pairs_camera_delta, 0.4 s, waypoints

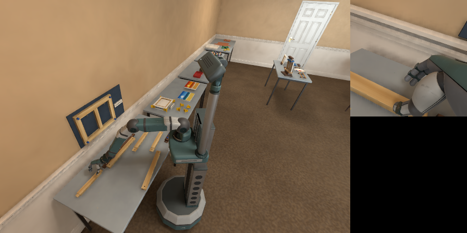R -672 460 1317, -27 94 21, -91 -32 26, 49, tips 15 15 124, 21 78 125, 4 79 125. Base. Camera 1268, 4 -79 -61

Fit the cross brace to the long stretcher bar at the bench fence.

position x=-27 y=+45 z=-31 rotation rx=-4.2 ry=+1.5 rz=-1.0 grip=+1 thumb thumb_x=+0 thumb_y=-1 thumb_z=+0 index index_x=+0 index_y=+1 index_z=+0 middle middle_x=+0 middle_y=+0 middle_z=+0 | base forward=+0 left=+0 turn_left=+0.0
